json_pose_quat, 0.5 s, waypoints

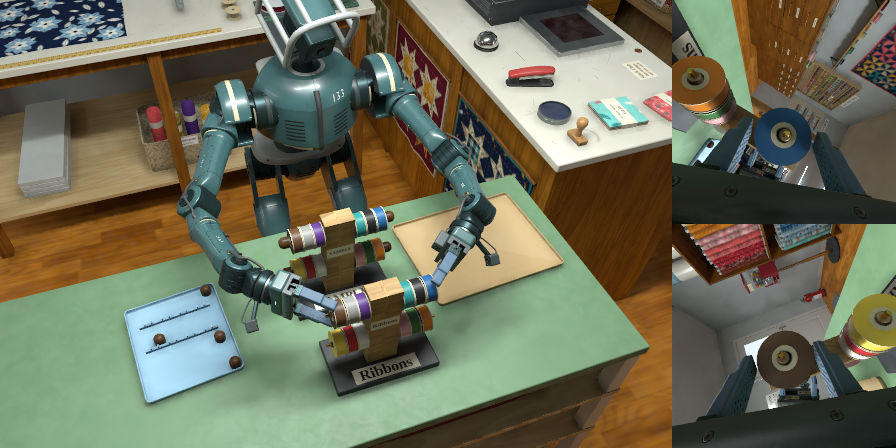R 749 -161 213, 63 77 -12, -17 -1 -99, 62. L 748 63 211, 61 -76 -23, 35 0 94, 66. Base. Camera 1426 -358 1219, -65 21 -73, 31 95 -1
{"right": {"position": [0.749, -0.161, 0.213], "rotation": [0.637, -0.687, 0.296, -0.186], "gripper": 0.062}, "left": {"position": [0.748, 0.063, 0.211], "rotation": [0.609, 0.696, 0.359, 0.125], "gripper": 0.066}, "base": [0.000, 0.000, 0.000]}

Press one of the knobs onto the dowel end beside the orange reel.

{"right": {"position": [0.746, -0.165, 0.213], "gripper": 0.069}, "left": {"position": [0.745, 0.068, 0.213], "rotation": [0.610, 0.696, 0.358, 0.125], "gripper": 0.069}}
